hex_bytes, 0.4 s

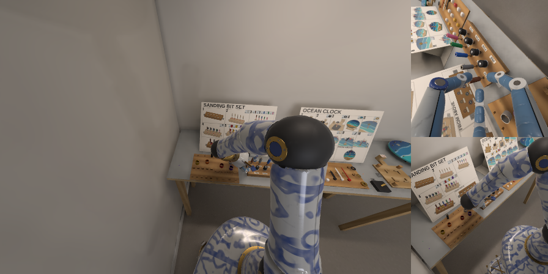R 230 600 394, 69 69 22, -70 71 -5, 32, tips 0 -24 147, 21 12 147, -21 12 147. Base. Camera 1541, 0 72 69, 100 0 0

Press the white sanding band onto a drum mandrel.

6B599973B4959FCB71C71800800800800800800800800800800800800
